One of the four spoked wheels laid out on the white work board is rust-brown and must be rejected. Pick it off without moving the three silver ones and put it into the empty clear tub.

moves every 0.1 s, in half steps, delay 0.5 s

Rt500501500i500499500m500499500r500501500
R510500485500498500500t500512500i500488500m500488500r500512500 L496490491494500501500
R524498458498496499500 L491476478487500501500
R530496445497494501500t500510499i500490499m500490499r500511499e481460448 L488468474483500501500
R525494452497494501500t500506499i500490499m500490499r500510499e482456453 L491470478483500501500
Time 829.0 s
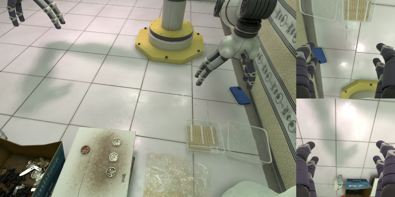C549 R354610489500600500600500491202t529383735i529616735m471616735r471384735e343524606 L594639407500600500400500509202t529617735i529383734m471383734r471617734e616596515

R522494457497496498500t500505500i500489500m500489500r500511500e489474460 L491474480486500500500
R521496459495496497500t500506500i500488500m500488500r500512500e497494467 L491476480487500501500
R523498460497496498500t500508500i500488500m500488500r500512500e503516469 L491474480486500503500
R526496455497494498500t500508500i500488500m500488500r500512500 L491468478485500502500
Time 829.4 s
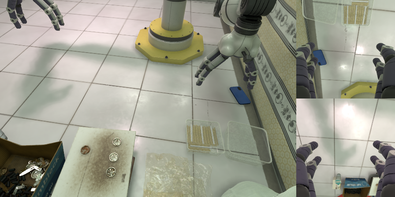C549 R357610483500600499600500493184t529395735i529605735m471605735r471395735e342522602 L593635403499600494400500509202t529617735i529383734m471383734r471617734e616596515

R527498449497494498500t500508500i500488500m500488500r500512500 L488464474483500504500
R530498445496494500500t500508500i500488500m500488500r500512500 L486458473482500503500
R535496437496494500500t500509500i500488500m500488500r500512500 L488450471479500503500
R542496425496492500500t500510500i500488500m500488500r500512500 L484442469476500501500
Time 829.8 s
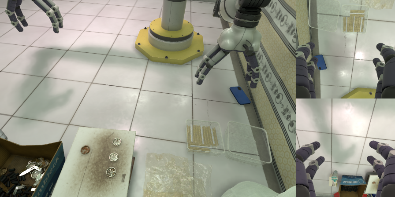C549 R362609474500600498600500497162t529403734i529591735m471591735r471410735e339516592 L591629398499599484400501509202t529617735i529383734m471383734r471617734e615597516

R548496417496490500500t500510500i500488500m500488500r500512500 L484438466475502503500e504502505
R550494409494490501500t500510500i500488500m500488500r500512500 L482436468475502503500e505502503
R550494409494492501500t500510500i500488500m500488500r500512500 L486442473479500503500e503502502
R553496408494490501500t500511500i500488500m500488500r500512500 L488450478482500503500
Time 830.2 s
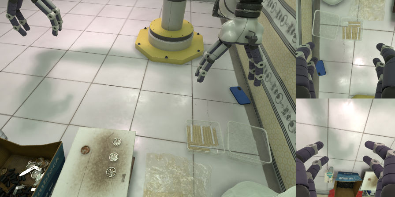C549 R368608463501600496600499501136t529414734i529576734m471576734r471425734e342526583 L588620392498596471400500509202t529617735i529383734m471383734r471617734e614597516

R554494406494490501500t500512500i500488500m500488500r500512500 L493462484485500502500
R551494407493490500500t500512500i500488500m500488500r500512500 L497484493
R552494405493490500500t500512500i500488500m500488500r500512500
R551496407493490500500t500512500i500488500m500488500r500512500 L500502500499502502500
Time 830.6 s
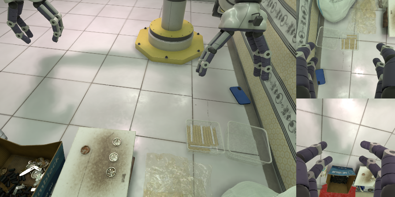C549 R379607444503600494600498508108t529427734i529561734m471561734r471440734e350540566 L584607384496589455400500509202t529617735i529383734m471383734r471617734e614597517

R551494407492490502500t500512500i500488500m500488500r500512500 L500500500
R550494409490492501500t500512500i500495500m500495500r500505500
R551496407490492501500t500512500i500495500m500495500r500505500
R551496407493490500500t500512500i500497500m500497500r500503500
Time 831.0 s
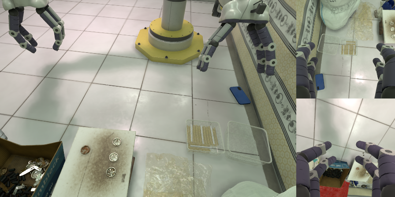C549 R390606424504600492599497516078t529443734i529546735m471546735r471454735e360547545 L583600381496586448400501508202t529617735i529383734m471383734r471617734e614596517

R551496407493490500500t500503499i500492498m500492498r500508498
R551494407490490501500t500502500i500498500m500498500r500502500
R550496409490492501500t500506499i500492498m500492498r500508498
R551496407490492501500t500517495i500481493m500481493r500519493
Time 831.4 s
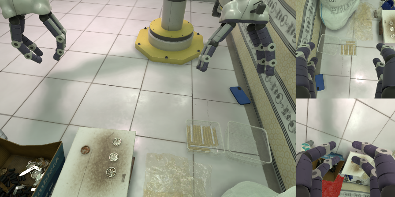C549 R401604403506599489597497524050t529459734i529534734m471534734r471466734e370549527 L583600381496585448400500509202t529617735i529383734m471383734r471617734e614597517

R550496409490492501500t500501500i500500501m500500501r500499500
R549496408490492501500i500509503m500509503r500491503
R550496406490490501500t500493503
R551496407490490501500
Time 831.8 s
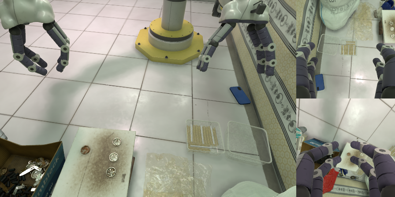C549 R413603383508599486595497532037t529466734i529529734m471529734r471471734e383547509 L583600381496585448400500509202t529617735i529383734m471383734r471617734e614597517

R547494409490492501500e579474441
R543496416492494502500
R537500429491494504500
R526498448491496504500
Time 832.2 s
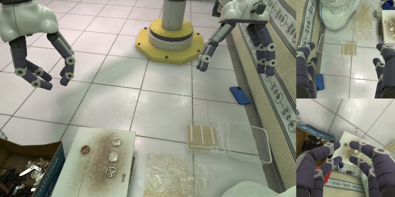C549 R424602362510598484592497539032t529470734i529527734m471527734r471473734e397541493 L583600381496585448400500509202t529617735i529383734m471383734r471617734e614597517

R517500466
R505504484
Rr500499500
hold
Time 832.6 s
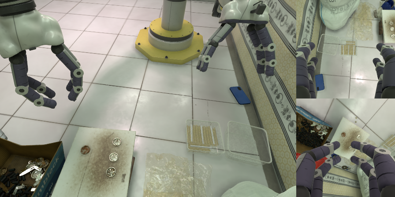C549 R435601344513598482589497546035t529470734i529530734m471530734r471470734e416531477 L583600381496585448400500509202t529617735i529383734m471383734r471617734e614597517

R497504501497500501500
hold
hold
R500502500 L500502500
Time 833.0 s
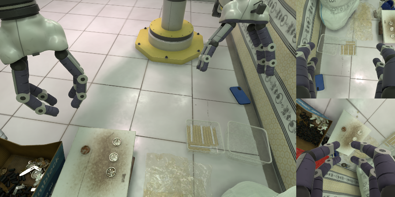C549 R438600337512597480588499547035t529470734i529530734m471530734r471470734e425525472 L583600381495585448400500509202t529617735i529383734m471383734r471617734e614597517

R500510500e503510499 L500510500e500506500
R500522500e501526498 L500520500e500518500
R501536503e498542499 L501532503e498532499
R499542502e494552499 L501540503500500500500e499542497
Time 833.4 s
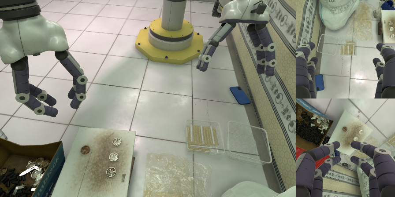C549 R438601337511597479588500547035t529470734i529530734m471530734r471469734e423527473 L583600381495585448400500509202t529617735i529383734m471383734r471617734e614597517

R500548500500500500500e494556499 L500546500e498546499
R500554500e497558498 L500554500500500500500e499548502
R500550500e495556497 L500550500e497546501
R500544500e492554497 L500544500500500500500e498544496
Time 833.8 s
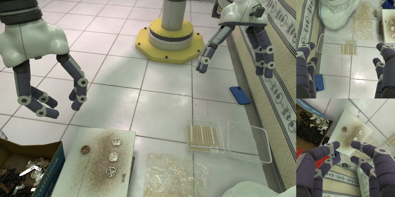C549 R438604337511597479588500547035t529470734i529530734m471530734r471469734e423529473 L583603381495585448400500509202t529617735i529383734m471383734r471617734e614599517

R500540500500500500500e492552497 L500538500e498542496
R500538500e493552496 L499538502e499542494
R500542500e490554496 L499542502e498544496
R500544500e490554496 L500544500e498546496
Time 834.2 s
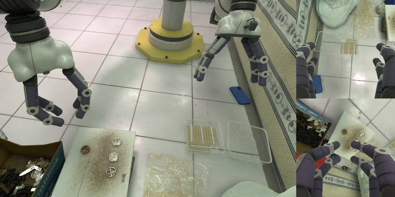C549 R438615338511597479588500547035t529470734i529530734m471530734r471469734e422542473 L583614382495586449400500509202t529617735i529383734m471383734r471617734e614608518

R499544502501500498500e490554496 L500544500e498546496
R499542502e490554496 L500540500500500500500e497544493
R500540500e492554495 L500538500e497544493
R503542499e492554495 L500540500e497544493
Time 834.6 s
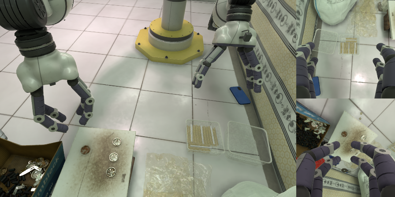C549 R438625338511597479588500547035t529470734i529530734m471530734r471469734e420554472 L583623382495586449400500509202t529617735i529383734m471383734r471617734e614618518

R502546501e492554495 L500544500e498546496
R500538500e490552494 L500538500e496544495
R498536499e490550494 L500538500e497544493
R500540500e490552494 L500540500e497546493
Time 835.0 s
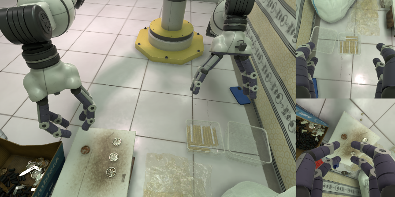C549 R437634338512597480588499547035t529470734i529530734m471530734r471469734e418566472 L583632382495586449400500509202t529617735i529383734m471383734r471617734e614628517

R500544500e492554495 L500542500e497546493
R500538500e490552494 L500538500e497544493
R500536500e490550494 L500538500e497544493
R500540500e490552494 L500540500e497546493
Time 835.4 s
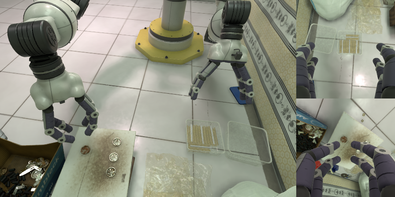C549 R438642338511597479588500547035t529470734i529530734m471530734r471469734e416578471 L583641382495586449400500509202t529617735i529383734m471383734r471617734e613638516

R500540500e490554494 L499538497e495546492
R499532497e488550493 L499532497e496544491
R499522497e486546491 L499526497e496544488
R499516497500500500500e488538493 L499518497e497536486
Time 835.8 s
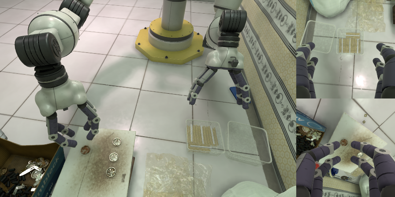C549 R438651338511597479588500547035t529470734i529530734m471530734r471469734e413590470 L583650382495586449400500509202t529617735i529383734m471383734r471617734e613648515

Re492520495 L499506497498500499500e497520489
R500494496 L499498497e500506496
hold
R501506503500500500500 L502506501
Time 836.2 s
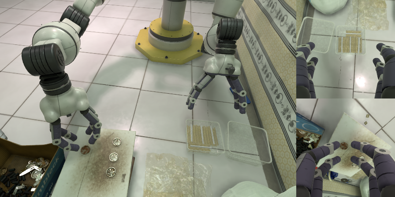C549 R438659338511597479588500547035t529470734i529530734m471530734r471469734e411602469 L583658382495586449400500509202t529617735i529383734m471383734r471617734e612658514

R501512503
hold
R503500492
R510506473
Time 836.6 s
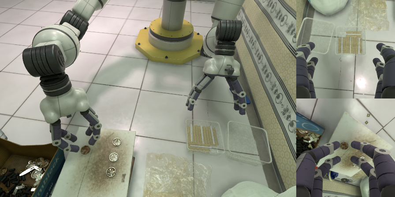C549 R438658337511597478588500547035t529470734i529530734m471530734r471469734e409606468 L583658381495585448400500509202t529617735i529383734m471383734r471617734e611663511

R516514460
R515520465
R508522476
hold
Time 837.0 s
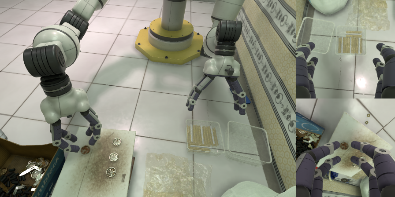C549 R438659337511597478588500547035t529470734i529530734m471530734r471469734e409606468 L583658381495585448400500509202t529617735i529383734m471383734r471617734e612663512

R501504498497500501500
hold
hold
hold
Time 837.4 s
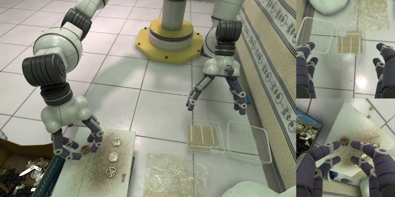C549 R441662330512597480588499547035t529470734i529530734m471530734r471469734e415602462 L583659381496585448400500509202t529617735i529383734m471383734r471617734e612663512

hold
R498504499
R500510500
R500514500
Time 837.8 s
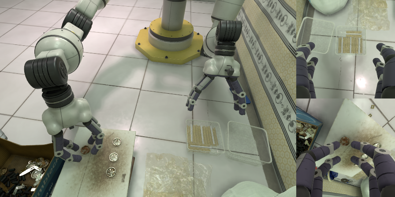C549 R441663329512597479588500547035t529470734i529530734m471530734r471469734e416602462 L583659381495585448400500509202t529617735i529383734m471383734r471617734e611663512

R501512498
R501510498
R503510499
R503512499
R502512497
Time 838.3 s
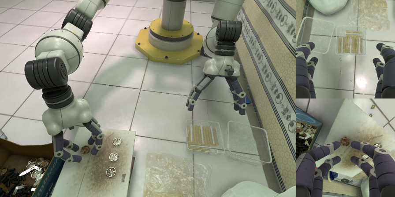C549 R441664329512597479588500547035t529470734i529530734m471530734r471469734e416603462 L583659381495585448400500509202t529617735i529383734m471383734r471617734e612663512

R500510496
R500500500
hold
hold
